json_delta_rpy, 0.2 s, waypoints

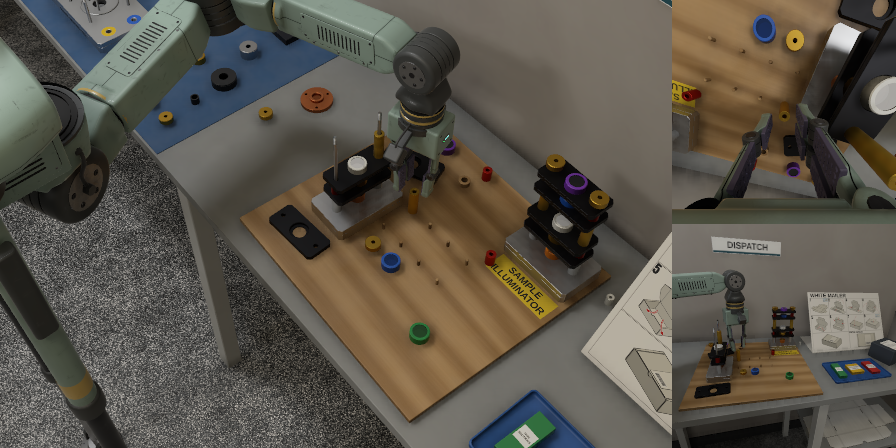R 677 -249 888, 0 0 -100, -26 97 0, 30. Base. Camera 35 -824 1909, 38 46 -80, 76 -65 -1

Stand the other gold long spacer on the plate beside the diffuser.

{"arm": {"position": {"x": 0.0, "y": 0.0, "z": -9.5}}, "base": {"forward": -0.1, "left": 0.1, "turn_left": 0.0}}
